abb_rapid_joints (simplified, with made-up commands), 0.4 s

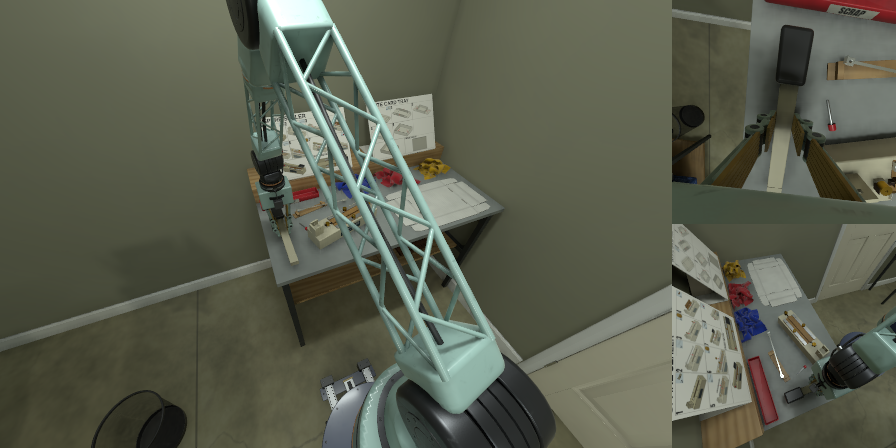R joints -10 49 104 0 27 9, 800 129 43, 1 0 -100, 1 -100 0, 31. Torso joints 161. Camera 55 180 792, 65 -26 -71, -37 -93 0
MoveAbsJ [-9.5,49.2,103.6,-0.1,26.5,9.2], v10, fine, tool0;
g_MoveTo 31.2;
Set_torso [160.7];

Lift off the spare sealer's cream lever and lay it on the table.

MoveAbsJ [-9.5,49.2,103.6,-0.2,26.5,9.7], v10, fine, tool0;
g_MoveTo 49.5;
